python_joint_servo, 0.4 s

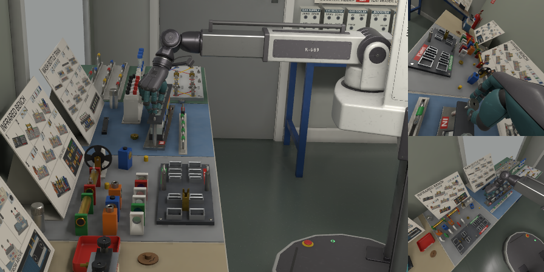R joints -16 90 184 33 -73 -66, 701 295 141, 1 0 -100, 23 97 0, 19, tips 14 29 121, 24 63 123, 6 64 123, -8 29 64, -18 31 57. Torso joints 640. Base. Camera 61 2127 849, 23 -90 -38, -96 -26 3
arm.servo_j([-0.278, 1.573, 0.184, 0.581, -1.266, -1.155])
arm.gripper.move(0.019)
arm.move_thumb(0.014, 0.029, 0.121)
arm.move_index(0.024, 0.063, 0.123)
arm.move_middle(0.006, 0.064, 0.123)
arm.move_ring(-0.008, 0.029, 0.064)
arm.move_little(-0.018, 0.031, 0.057)
torso.move(0.640)
base.move(0.000, 0.000, 0.000)

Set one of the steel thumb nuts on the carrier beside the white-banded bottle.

arm.servo_j([-0.277, 1.566, 0.186, 0.586, -1.269, -1.176])
arm.gripper.move(0.004)
arm.move_thumb(0.015, 0.037, 0.119)
arm.move_index(0.023, 0.058, 0.122)
arm.move_middle(0.006, 0.059, 0.122)
arm.move_ring(-0.008, 0.029, 0.063)
arm.move_little(-0.016, 0.031, 0.058)
